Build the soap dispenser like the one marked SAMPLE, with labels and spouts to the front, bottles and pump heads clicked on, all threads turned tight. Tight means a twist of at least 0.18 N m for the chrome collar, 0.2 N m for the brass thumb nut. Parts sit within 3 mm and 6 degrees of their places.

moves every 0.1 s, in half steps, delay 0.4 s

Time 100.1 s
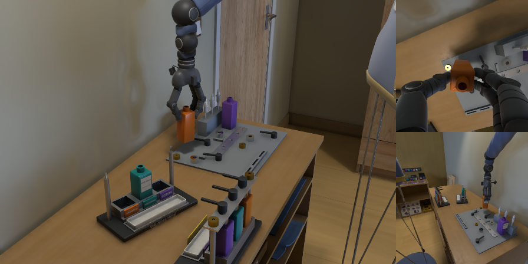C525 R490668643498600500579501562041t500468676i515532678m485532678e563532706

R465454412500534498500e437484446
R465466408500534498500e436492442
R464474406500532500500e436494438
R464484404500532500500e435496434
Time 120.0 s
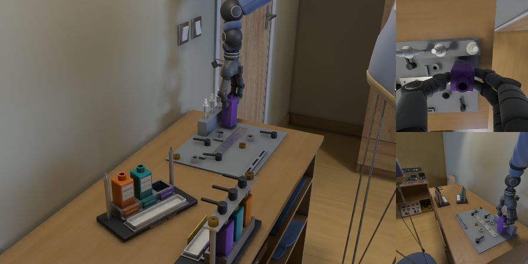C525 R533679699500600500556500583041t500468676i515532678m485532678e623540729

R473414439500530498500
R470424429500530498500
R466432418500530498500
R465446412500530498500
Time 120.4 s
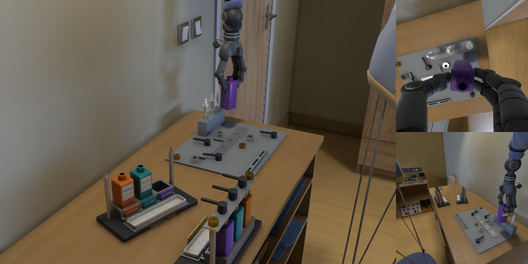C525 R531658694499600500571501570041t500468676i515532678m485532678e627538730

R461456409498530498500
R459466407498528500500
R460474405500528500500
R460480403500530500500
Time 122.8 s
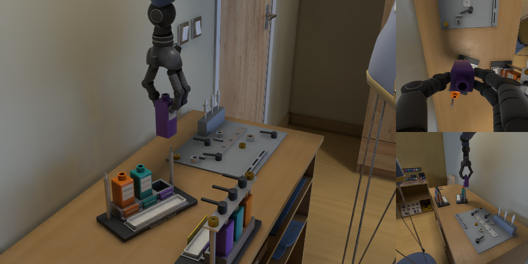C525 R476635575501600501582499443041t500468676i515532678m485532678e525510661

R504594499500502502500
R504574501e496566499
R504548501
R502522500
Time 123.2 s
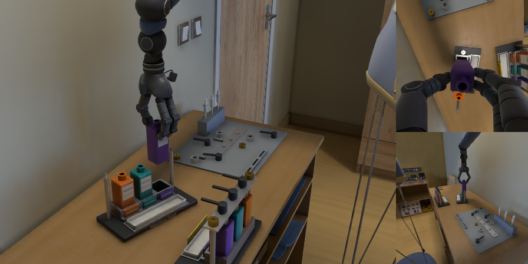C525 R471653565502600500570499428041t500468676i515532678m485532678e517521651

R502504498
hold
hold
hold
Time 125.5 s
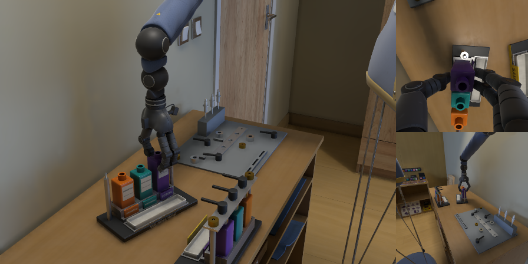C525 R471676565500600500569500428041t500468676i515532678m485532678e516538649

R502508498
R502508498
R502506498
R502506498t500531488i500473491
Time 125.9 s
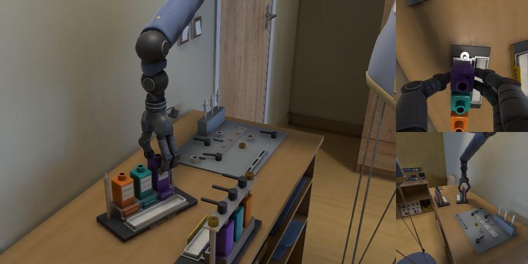C525 R471679565500600500569500428041t500468676i515532678m485532678e515540649

R502508498
R502512500
R502518500
R502522500t500533487i500475492m500474492
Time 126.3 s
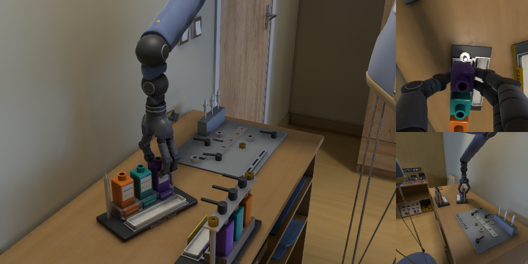C525 R471681565500600500569500428041t500468676i515532678m485532678e515542648

R504526501
R504528501
R504530501
R500498498500500500500
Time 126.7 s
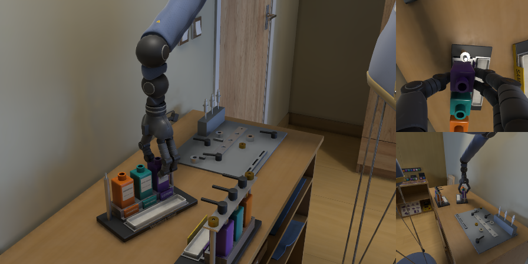C525 R471681565500600499569500428041t500468676i515532677m485532677e515542648

R502498498
hold
hold
hold
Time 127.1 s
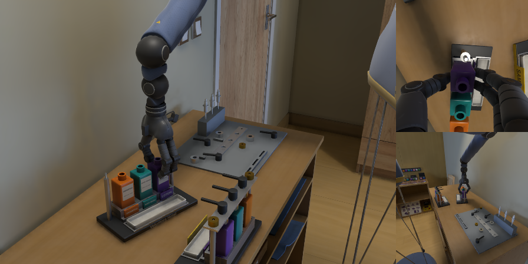C525 R471682565500600499569500428041t500469675i515532677m485532677e515543648

hold
R502496498
hold
hold
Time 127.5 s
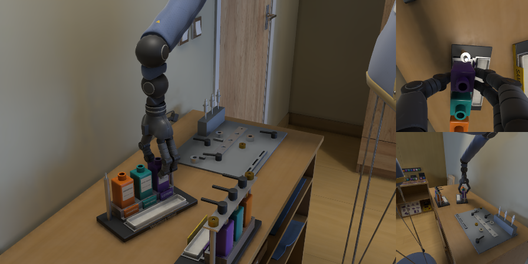C525 R471681565500600499569499428041t500469675i515532677m485532678e516543649

hold
Rt500527490i500477494m500477493
R502498498t500512497i500490498m500490498
R502500498t500499500i500501500m500501500
Rt500498500i500502500m500502500
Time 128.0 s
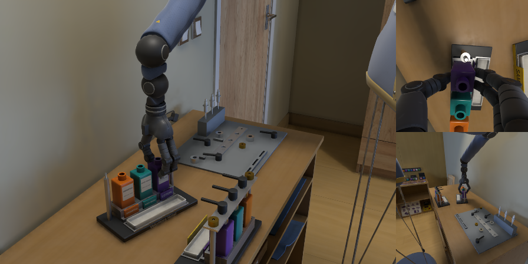C525 R471681565500600499569499428042t500468676i515533677m485532678e516542649

Rt500497500i500503500m500503500
Rt500497500i500503500m500503500
Rt500493500i500506500m500506500
Ri500504500m500505500
hold
Rt500498501
Ri500501501
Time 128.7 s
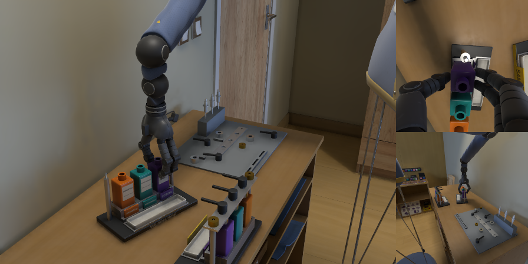C525 R471682565500600499569499428048t500465676i515536678m485536678e516543649

hold
R502494498
R502480498
R502458498
R504432501
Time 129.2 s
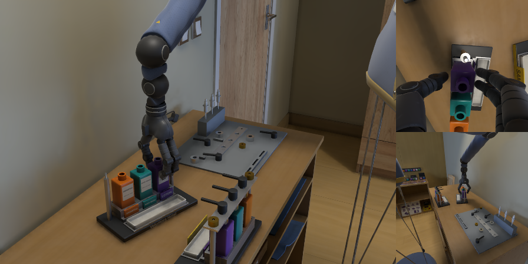C525 R471682565500600499569500428059t500458676i515540678m485540678e516543649

R505412507
R513422534e520452539
R522442566502502498500
R530468585
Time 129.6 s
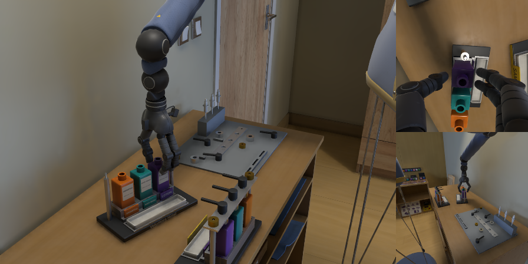C525 R471676565500600499569500428060t500458677i515541678m485540678e516540650

R530488594
R532498598e553496579
R532500596e554494573
R532498594e558496573
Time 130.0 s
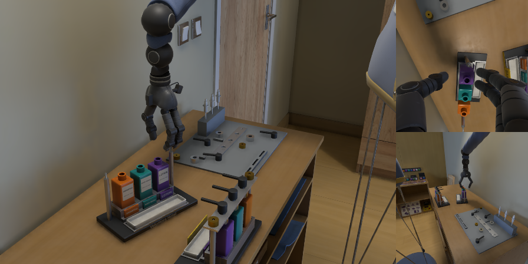C525 R474661575500600500569500427060t500458677i515541678m485540678e521530660

R532498596502500500500
R530496594
R532498594
R532496596e569500563
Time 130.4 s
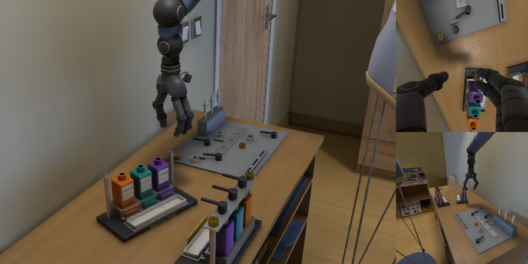C525 R481661597500600500569500427060t500458677i515541678m485540678e533528677

R532496598e570500559
R532496596e572504557
R530496594502502500500e569504551
R532500594e572506549
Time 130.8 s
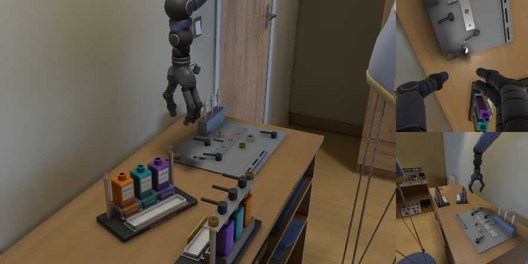C525 R488661619499600500569500427060t500458677i515541678m485540678e548529693

R530496596
R530496598
R532498596
R532498596
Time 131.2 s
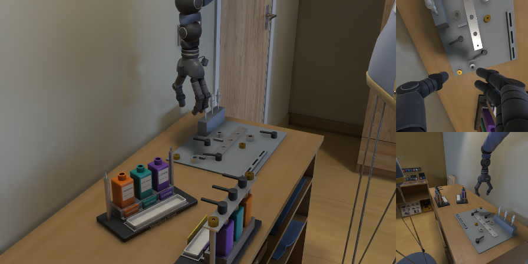C525 R494661641499600500568501427060t500458677i515541678m485540678e564528706

R530498596e572508533
R529502591e561504525
R528510585
R520522558
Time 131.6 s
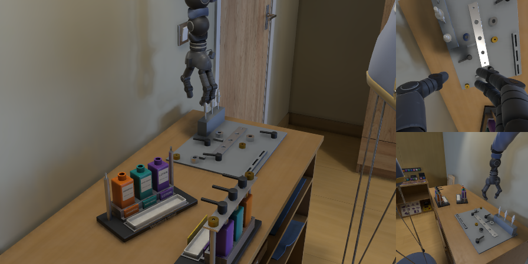C525 R501661663500600500568501427060t500458677i515541678m485540678e581530716

R510530528
R503520507e500516502
R502508498e500518502
hold
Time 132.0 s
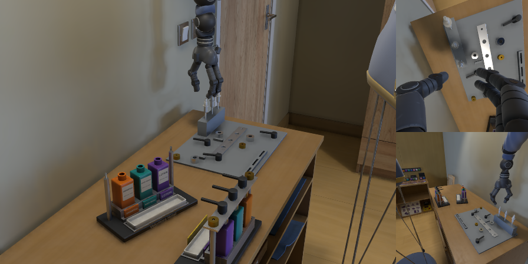C525 R507663683500600500568500427060t500458677i515540678m485540678e596532723

hold
hold
hold
R502510498t500503500i500497500m500498500
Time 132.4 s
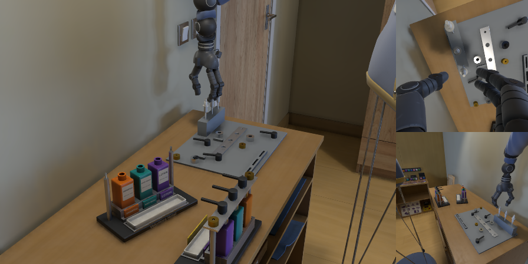C525 R507667685500600501568501427060t500458677i515540678m485540678e598535723

R502524498t500511500i500489500m500489500
R502534498t500512500i500487500m500488500
R503538496t500511500i500488500m500488500
R503532496t500504499i500496499m500497500
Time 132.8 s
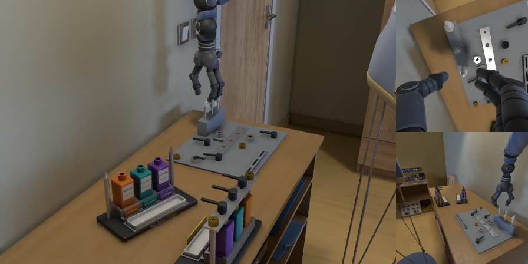C525 R508667685500600501568501427060t500458677i515540678m485540678e598535723

R502520498t500515495i500489496m500489497
R502506498t500503499i500497499m500498499
Rt500510497i500491498m500492498
Rt500494503i500504502m500502502
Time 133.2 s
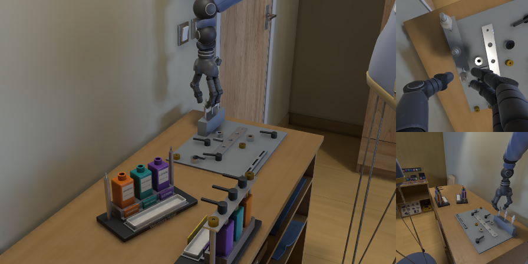C525 R508676685500600501568501427034t500471677i515527678m485528678e595537722

hold
Rt500499503i500500502m500500502
Rm500496501
Rt500505500i500495500m500495500
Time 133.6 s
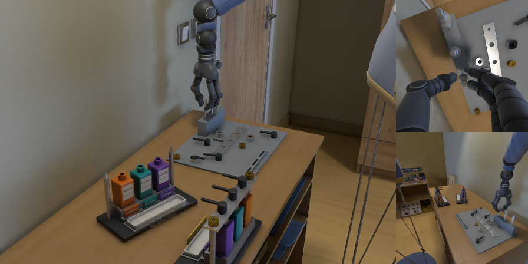C525 R508678685500600501568501427019t500480674i515521676m485522676e595538722

Rt500506500i500494500m500494500
Rt500506500i500495500m500494500
Rt500506500i500495500m500494500
Rt500500499i500494500m500499500
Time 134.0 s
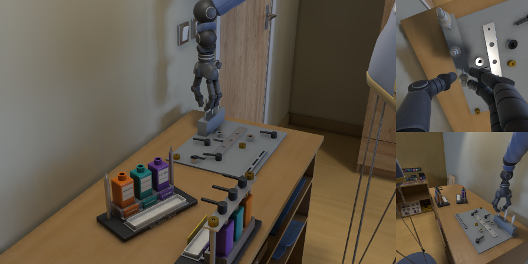C525 R508678685500600501568501427022t500478677i515522678m485522679e595538722

Rt500504498i500498499m500497498
Rt500507497i500497498m500495497
Rm500495498
Rt500506498m500496499
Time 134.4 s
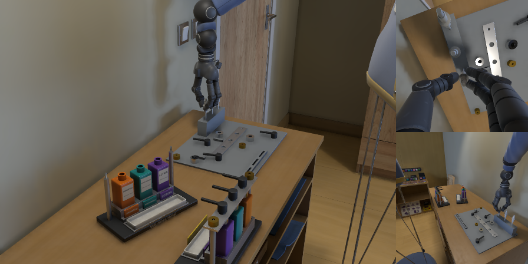C525 R508678685500600501568501427013t500482678i515517679m485517679e595538722

hold
Ri500497499m500495499
hold
hold
R502478498i500496499m500495498
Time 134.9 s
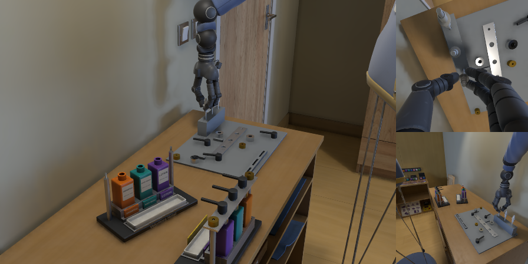C525 R508678685500600501568501427011t500483677i515516678m485517678e595538722

R502456498
R502442498t500506498
R501436496
R498434490e506484501
R493438477e494482497
R482452445e464484486
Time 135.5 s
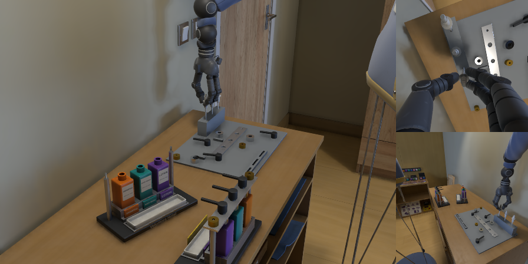C525 R508672685499600501568501427011t500483677i515516678m485517678e597537723

R472468417
R466476404i500497499
R466480402
R466478402e423486462
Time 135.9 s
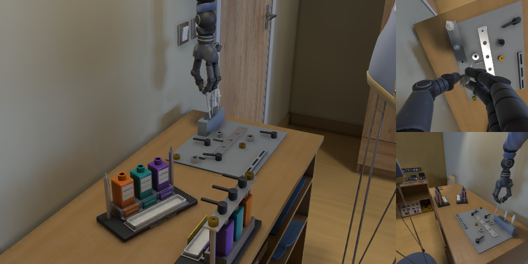C525 R506659681499600501568501427007t500485676i515515678m485515678e599534723

R470480402e427484463
R468478404e427486459
R468480404
R466480402
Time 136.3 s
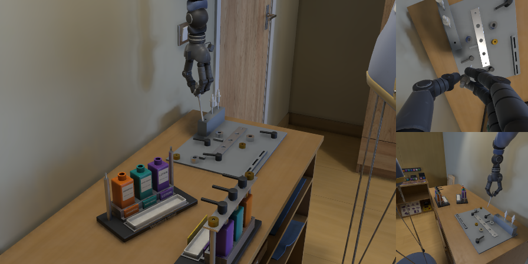C525 R498654661500600501568501427007t500485676i515515678m485515678e584531718

R466480404500498500500
R466480402
R468480404e432486443
R466478402
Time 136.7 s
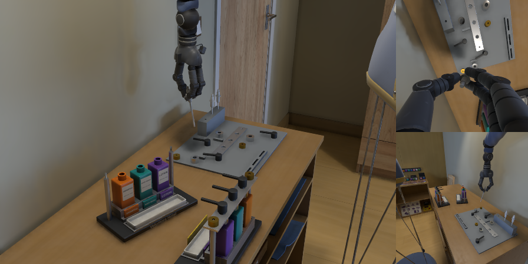C525 R491650640500600501568501427007t500485676i515515678m485515678e567528708

R466478402
R468480402e435478432
R468480404e437462424
R466478402e441470424
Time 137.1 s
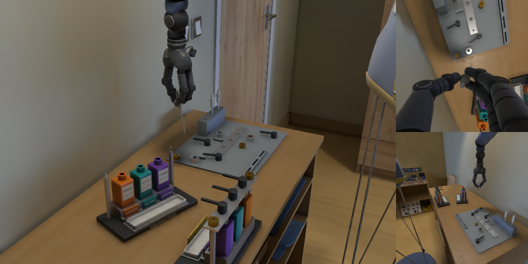C525 R482647618500600501569501427007t500485676i515515678m485515678e551525695

R468480402e445490425
R468478404e448494426
R468480404e451496424
R466480404e453496420
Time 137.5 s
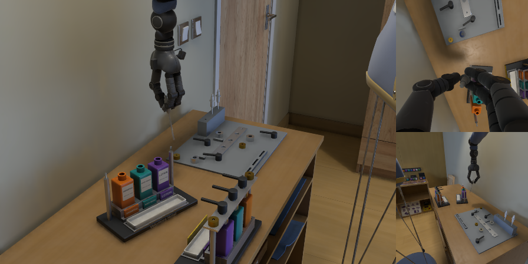C525 R474643597500600501569501427007t500485676i515515678m485515678e536519679

R466482402e456480413
R468484404500498502500e461468409
R471486411e466480416
R483506441
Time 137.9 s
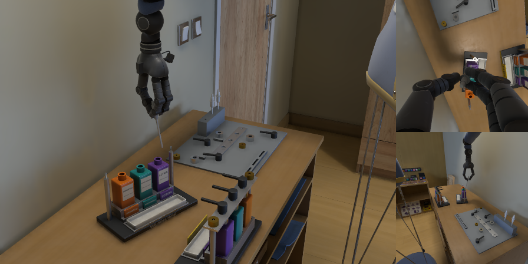C525 R466639576500600501569501427007t500485676i515515678m485515678e524516662

R492522473
R499518494
R502506498
hold
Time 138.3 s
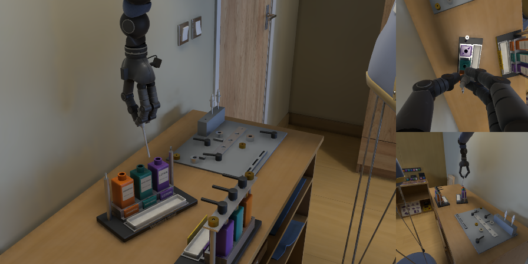C525 R459637556499600501569501428007t500485676i515515678m485515678e515511641

hold
hold
hold
hold
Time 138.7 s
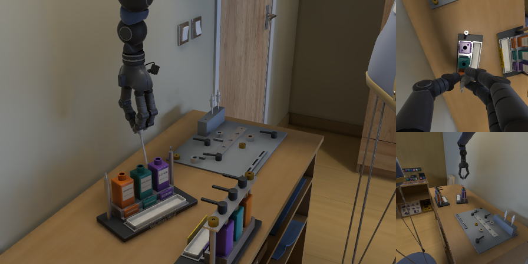C525 R458640554499600501569501428007t500485676i515515678m485515678e513513638

hold
hold
hold
hold
R502496498502500502500
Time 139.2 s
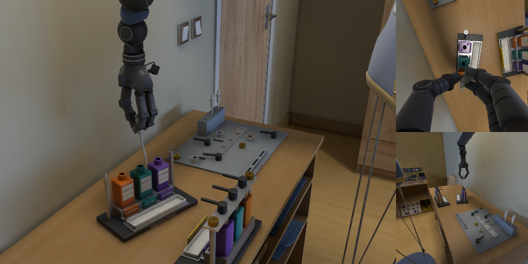C525 R458640554499600501569501428007t500485676i515515678m485515678e513513638

R502498498504500503500
R504498499505500505500
R505498497505500507500
R505496497505500507500t500503499i500496498
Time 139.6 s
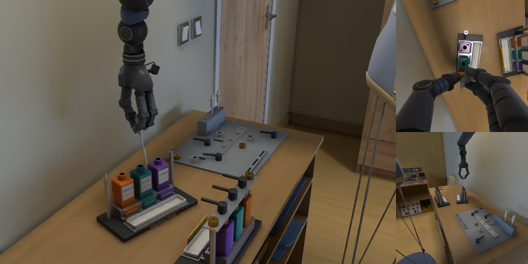C525 R458640554499600501569502428007t500485676i515515678m485515678e513513638

R502498498507500507500
R502498498507500507500
R504500499507500507500
R504500499505500505500i500498499
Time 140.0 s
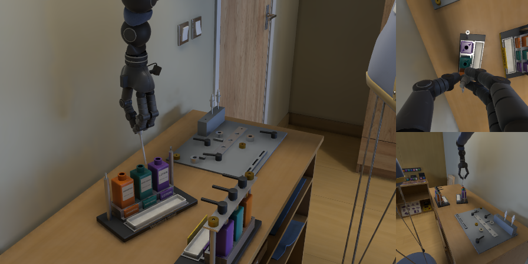C525 R458640554495600504569507428007t500485676i515515678m485515678e513513637

R503498496505500505500t500502500i500499500m500498500
R503498496507500507500
R504498499507500507500
R504498499505500507500t500503499i500497499
